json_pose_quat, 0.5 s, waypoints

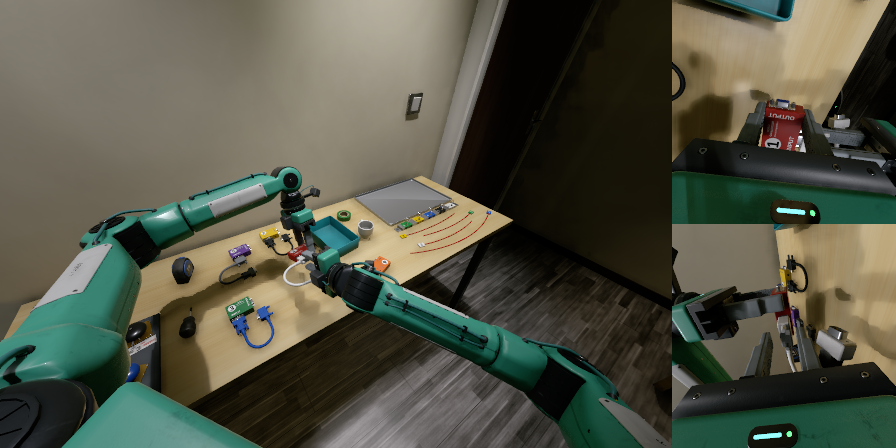R 538 254 134, 46 82 -33, -17 -28 -95, 30. L 601 292 118, -17 -29 -94, -47 -82 34, 44. Camera 138 31 597, 75 27 -60, 34 -94 0
{"right": {"position": [0.538, 0.254, 0.134], "rotation": [0.563, -0.786, 0.212, -0.142], "gripper": 0.030}, "left": {"position": [0.601, 0.292, 0.118], "rotation": [0.166, 0.952, -0.252, -0.047], "gripper": 0.044}}

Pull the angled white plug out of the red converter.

{"right": {"position": [0.545, 0.265, 0.127], "rotation": [0.563, -0.786, 0.213, -0.143]}, "left": {"rotation": [0.167, 0.952, -0.252, -0.048], "gripper": 0.031}}
